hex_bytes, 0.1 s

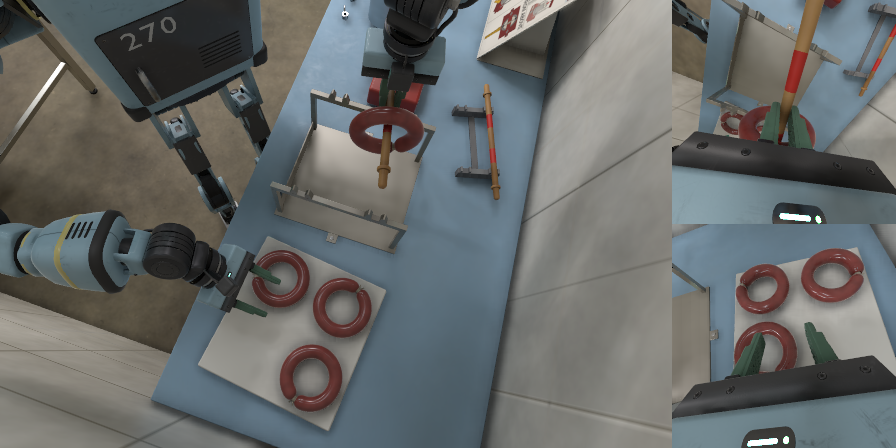R -105 749 101, 67 70 -24, -35 1 -94, 56. L 113 529 400, 0 100 1, 99 0 -12, 13. Base. Camera 851, 4 95 32, 100 -4 0

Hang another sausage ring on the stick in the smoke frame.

7CA8008268008008007D0800800800800800800FFE800800800
